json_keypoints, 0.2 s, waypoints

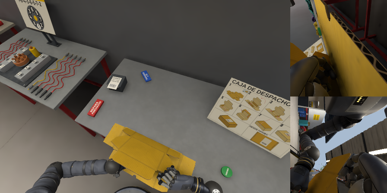R 399 -90 948, 34 89 -29, -72 45 53, 26, tips 17 18 107, 16 75 108, 6 44 74, -10 40 66, -21 39 60. L 466 40 806, 87 -1 -49, 2 100 1, 26, tips 16 -18 106, 16 -76 108, 6 -43 74, -10 -40 66, -21 -39 60. Base. Camera 315 -111 1702, 46 31 -83, 45 -89 -8
{"right": {"points": [357.8, -197.5, 983.2, 415.7, -100.7, 936.3, 382.3, -79.9, 960.7], "thumb": [17.3, 18.2, 106.5], "index": [16.3, 75.0, 107.9], "middle": [6.0, 44.0, 74.1], "ring": [-9.6, 40.5, 66.2], "little": [-20.9, 39.4, 59.5]}, "left": {"points": [361.2, 41.1, 864.0, 466.5, 62.6, 805.9, 465.7, 16.5, 805.6], "thumb": [15.7, -18.4, 106.4], "index": [16.1, -75.7, 108.2], "middle": [6.0, -43.5, 74.2], "ring": [-9.7, -40.2, 66.2], "little": [-20.9, -39.2, 59.8]}, "base": [0.0, 0.0, 0.000]}

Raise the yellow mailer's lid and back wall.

{"right": {"points": [475.7, -198.3, 1029.0, 533.4, -101.4, 982.0, 500.2, -80.7, 1006.3], "thumb": [16.3, 18.2, 106.5], "index": [16.4, 75.7, 107.4], "middle": [6.0, 44.1, 74.2], "ring": [-9.8, 39.7, 65.6], "little": [-20.7, 38.8, 59.2]}, "left": {"points": [362.8, 42.4, 855.3, 467.0, 65.1, 795.4, 466.4, 17.5, 795.2], "thumb": [26.6, -16.5, 107.3], "index": [16.1, -75.6, 107.2], "middle": [6.1, -43.7, 74.2], "little": [-20.7, -38.8, 59.2]}}
